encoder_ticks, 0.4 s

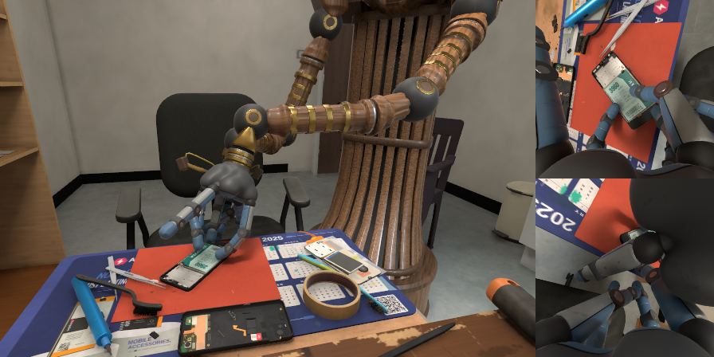R joints 52 19 -62 93 25 -54 70, 810 -192 655, 69 27 -67, 46 -88 12, 0, tips 0 27 161, 33 5 189, -1 36 190, -32 4 190. L joints -9 53 -55 51 16 -67 150, 888 -140 682, 53 -1 -85, 9 -99 7, 33, tips 0 25 179, 146 0 158, -1 -27 179, -146 0 157. Torso joints 245. Camera 1276 241 1006, -81 -50 -31, -53 85 1
2637,2260,1341,3105,2333,1430,2840,0,0,27,161,33,5,189,-1,36,190,-32,4,190,1950,2646,1421,2623,2228,1290,3754,33,0,25,179,146,0,158,-1,-27,179,-146,0,157,245

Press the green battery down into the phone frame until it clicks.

2630,2265,1342,3099,2329,1427,2848,0,0,29,159,24,5,187,-1,33,190,-32,4,189,1941,2650,1423,2604,2229,1296,3755,35,0,25,179,146,0,158,-4,-29,181,-146,0,157,244
